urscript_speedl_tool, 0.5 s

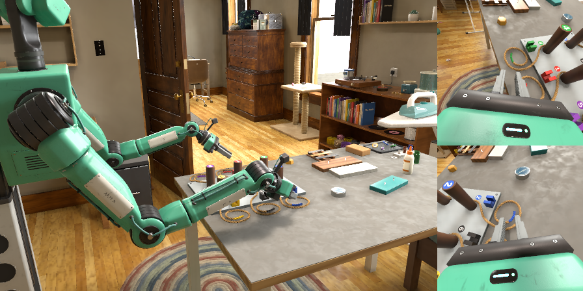R 233 562 1155, 58 60 55, 69 0 -72, 22. L 29 554 1570, 80 60 -5, -7 0 -100, 22. Base. Camera 1420, -1 31 95, 100 3 0

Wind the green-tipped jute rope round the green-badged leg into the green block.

speedl(in_tool([0.023, -0.014, 0.133, -0.14, 0.01, 0.11]), a=5) # right
rq_move(203) # right
speedl(in_tool([0.000, 0.000, 0.000, 0.00, 0.00, 0.00]), a=5) # left
rq_move(204) # left
set_base([0.000, 0.000, 0.000])
